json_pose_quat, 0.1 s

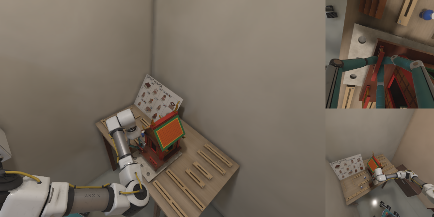R 560 -263 127, 14 -14 -98, 81 -55 20, 0, tips 0 -9 199, 3 1 199, -5 5 200. Base. Camera 69 -596 1037, 67 27 -69, 44 -90 7
{"arm": {"position": [0.560, -0.263, 0.127], "rotation": [0.098, 0.879, 0.465, 0.029], "gripper": 0.000, "thumb": [0.000, -0.009, 0.199], "index": [0.003, 0.001, 0.199], "middle": [-0.005, 0.005, 0.200]}, "base": [0.000, 0.000, 0.000]}

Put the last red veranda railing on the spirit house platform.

{"arm": {"position": [0.563, -0.265, 0.124], "rotation": [0.098, 0.881, 0.463, 0.028], "thumb": [0.000, -0.005, 0.198], "index": [-0.002, -0.001, 0.197], "middle": [0.001, 0.000, 0.197]}}
